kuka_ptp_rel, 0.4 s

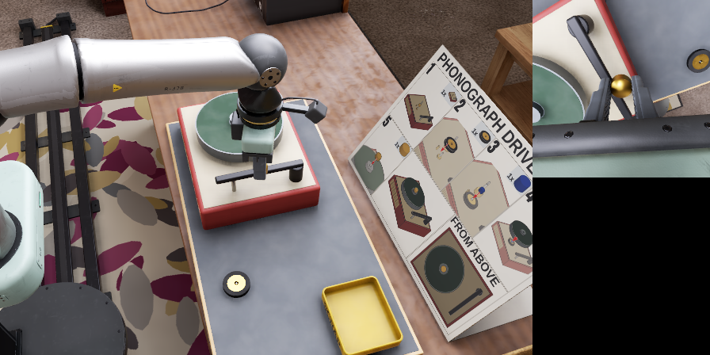R joints 45 34 51 83 -26 75 -151, 582 -110 956, 0 0 -100, -36 -93 0, 24. Torso joints 386. Base. Camera 433 -662 1628, 17 61 -78, 96 -28 0

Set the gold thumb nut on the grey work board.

PTP_REL {A1 1.73, A2 2.29, A3 -5.37, A4 -0.01, A5 0.11, A6 -3.67, A7 8.59}
GRIP(0.0)
